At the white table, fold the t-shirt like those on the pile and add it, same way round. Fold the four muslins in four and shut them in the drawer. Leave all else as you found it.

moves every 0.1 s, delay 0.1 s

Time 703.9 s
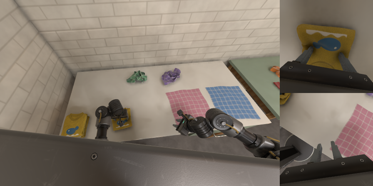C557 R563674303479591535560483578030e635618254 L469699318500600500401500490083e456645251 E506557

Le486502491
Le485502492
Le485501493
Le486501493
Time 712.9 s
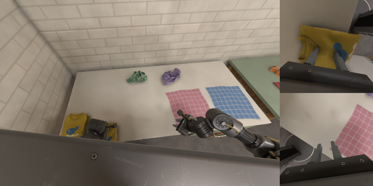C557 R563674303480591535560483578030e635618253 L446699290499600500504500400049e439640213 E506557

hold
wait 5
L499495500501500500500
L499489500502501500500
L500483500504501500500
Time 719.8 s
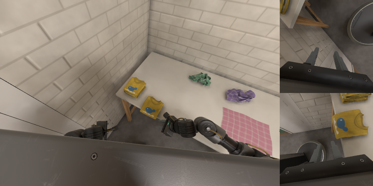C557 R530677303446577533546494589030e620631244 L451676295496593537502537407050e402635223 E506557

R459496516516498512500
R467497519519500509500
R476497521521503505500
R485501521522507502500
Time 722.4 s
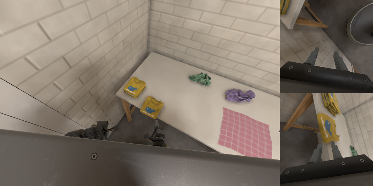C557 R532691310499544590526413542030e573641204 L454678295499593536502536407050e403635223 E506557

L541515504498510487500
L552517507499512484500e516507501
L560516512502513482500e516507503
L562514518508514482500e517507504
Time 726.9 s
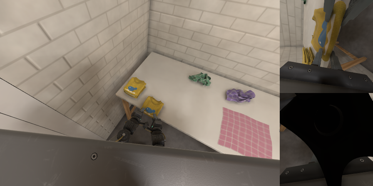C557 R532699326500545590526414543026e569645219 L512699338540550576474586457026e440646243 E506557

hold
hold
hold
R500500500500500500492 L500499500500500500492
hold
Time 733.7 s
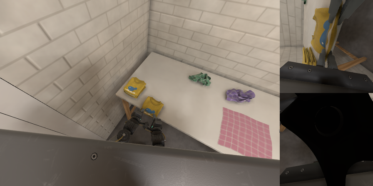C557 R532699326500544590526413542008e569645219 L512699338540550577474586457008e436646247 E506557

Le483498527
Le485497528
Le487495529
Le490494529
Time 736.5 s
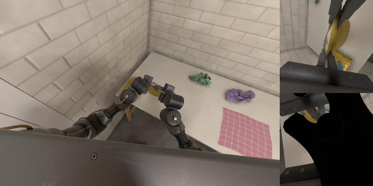C557 R541648356493563578536429561007e569644251 L522648368532570563463571440008e447636288 E506557

R490491526 L490490526
R488491529 L488490528
R486492530 L486491530
R484493530 L485493531
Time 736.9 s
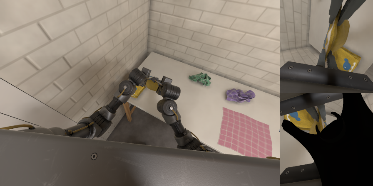C557 R538644368493563578537429560007e564641262 L519643379532571563463571440008e453634291 E506557

R483494530 L484494531
R484495530e488488524 L483495530
R484497529e490488522 L483497529
R484498528e492487522 L484498529
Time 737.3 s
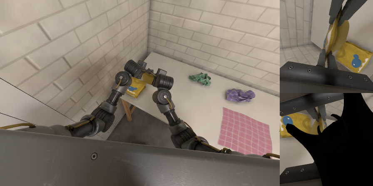C557 R531641380493563577537430560007e558636273 L512641392532571563463571440008e457630296 E506557

R484500527e494487522 L484499527
R484500528e492486522 L483499527
R484501527e493485522 L483501527
R484501526e494484521 L484501527
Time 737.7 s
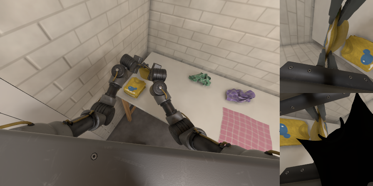C557 R524641394493563578537429560007e554629285 L504641405532570563463571440008e457624304 E506557

R485502524 L484502525
R487502520 L487502520
R490502515 L490502515
R493502509e498493508 L493501509
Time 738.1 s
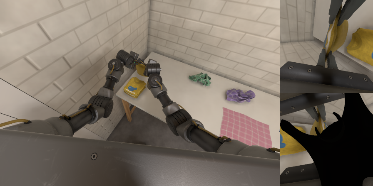C557 R518642403493563577537430560007e550623292 L498642415532570563463571440008e455619310 E506557

hold
hold
hold
hold
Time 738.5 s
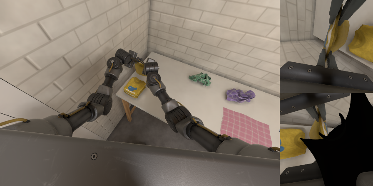C557 R517643405493563578537429560007e550622293 L497642417532570563463571440008e455619311 E506557

hold
hold
hold
hold
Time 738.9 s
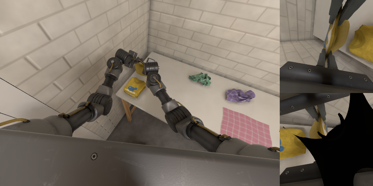C557 R517643405493563578537429560007e550622293 L497642417532570563463571440008e455619311 E506557

hold
hold
hold
R500499500e511499504
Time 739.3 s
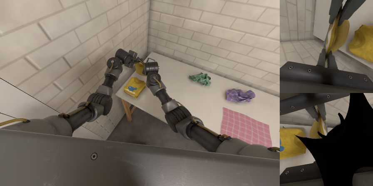C557 R517643405493563578537429560007e550622293 L497642417532570563463571440008e455619311 E506557

Re521498508
Re526496511
Re526494511
Re525492511
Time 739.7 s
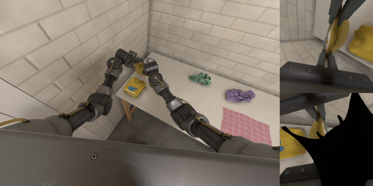C557 R517643405494563578537429560007e557621296 L497642417532570563463571440008e455619311 E506557

Re522492511
R498502498 L498502498
R497505496500499500500e507500501 L497505497
R494507493 L495508494
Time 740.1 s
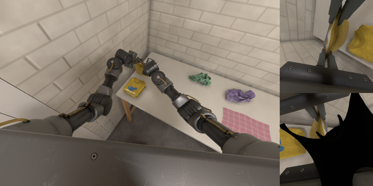C557 R516644404493563578537429560007e566619300 L496643416532570563463571440008e454620310 E506557

R494509491 L493510492500500499500
R492512489500499500500 L492513490e498511487
R492513489501499500500 L492515489501500499500e498512486
R493514489502500499500 L493515489
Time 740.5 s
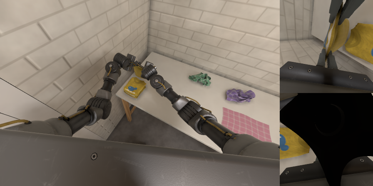C557 R513648400492562578536429560007e567621298 L494648412533570564464572440008e453624305 E506557

R494515489502500498500 L492515490502500499500
R493515489503500498500 L493515490503500498500
R493515490503500499500 L493516489503500498500
R494515489503500499500 L494515489503500498500
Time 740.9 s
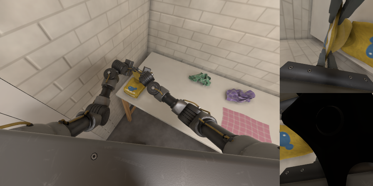C557 R511654396494559580534426557007e567622296 L491654408534567566465574442008e451628300 E506557

R494515489502500498500 L494515489503500498500
R493515488502500498500 L494515489
R493516488502500499500 L493515489502500499500
R493515488502500499500 L493514489503500498500
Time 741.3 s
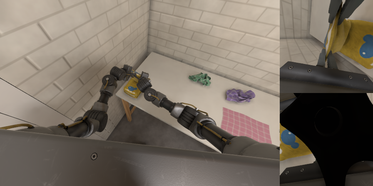C557 R508660392495557582533423555007e566624294 L488660404535564568467577445008e448633294 E506557

R493514489502500498500 L492515488503500498500
R492514489503500498500 L492514488502500499500
R493515488503500499500 L493514488502500499500e497508483
R493514487503500499500 L494514488503500498500
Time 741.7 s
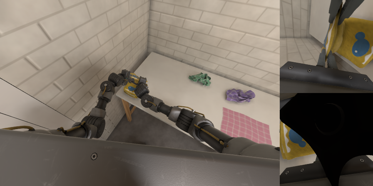C557 R505666387496554584531420552007e564626292 L485666399537561570468579448008e445636287 E506557

R493514488503500498500 L494514488503500498500
R493513488503500498500 L492513488503500498500
R492513487503500498500 L492514487503500498500
R493513487503500498500 L492513487503500498500
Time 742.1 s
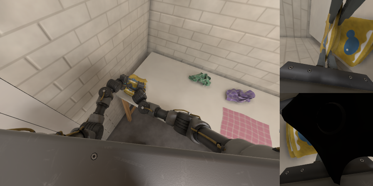C557 R502673381498550587529417548007e559628288 L482673393539556573471583452008e443640279 E506557

R492513487503500498500 L492513487503500498500
R492512487503500498500 L492512487503500499500
R492512486 L492512487503500499500
R492511487502500499500e491502495 L492511487502500499500
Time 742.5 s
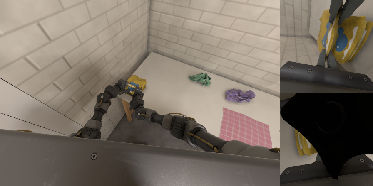C557 R499678377499546589527415545007e555629285 L479678388540553575472585455008e440642274 E506557

R492510487502500499500e491501496 L492510487501500499500
R494507490 L494507489501500499500
R495505492501500499500 L495506492501500499500
R497503495 L497503496
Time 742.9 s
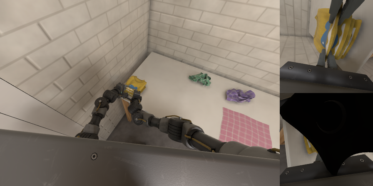C557 R496681372499545589526414543007e552630283 L476681384541551576474586456008e438643268 E506557

L499502498
hold
hold
R501500500
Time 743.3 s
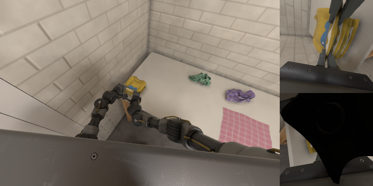C557 R495682371499544590526413543007e551630282 L475682383541550576474586457008e437644267 E506557

R501500500500500500510 L500500500500500500506
R500500500500500500507
hold
R500501499500500500495
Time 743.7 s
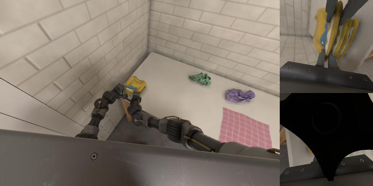C557 R495682371499544590526413543017e551630283 L475682383541550576474586457014e437644267 E506557

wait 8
R500500500
hold
hold
hold
hold
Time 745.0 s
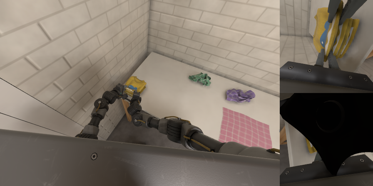C557 R495682371499544590526413543012e551630282 L475682383541550576474586457014e437644267 E506557

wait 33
R500499500500500500512 L500499500500500500510
R501498501 L501497501
R502496502500500500520 L501496502500500500520
R502497503 L502495503
R502497503 L502495503
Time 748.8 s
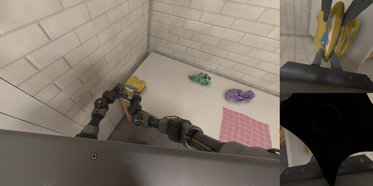C557 R496680372499544590526413543034e552630283 L476681384541550576474586457034e437644268 E506557

L502496502
R501497501 L501497501
R500498500
R500498499
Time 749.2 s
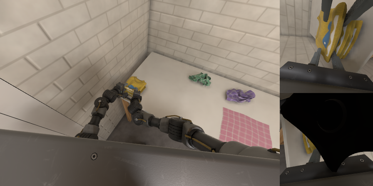C557 R496680372499544590526413543034e552630283 L476679384541550576474586457034e438643268 E506557

R499499497 L499498498
R500498495 L498497496
R500496493 L496496494e501502493
R500496491 L496495492
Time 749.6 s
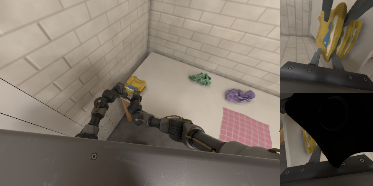C557 R496679371499544590526413543034e553630283 L476679383541550576474586457034e437644267 E506557

R500495490 L496495491
R501495490 L495494491
R500495490 L495494491
R500495489 L495494491
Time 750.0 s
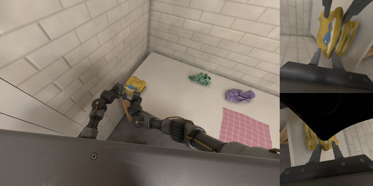C557 R496676367499544590526413543034e555631282 L474676380541550576474586457034e436645262 E506557

R500495490 L496495492
R500496492 L497495493
R500497494 L497496495
R502497494 L497497495
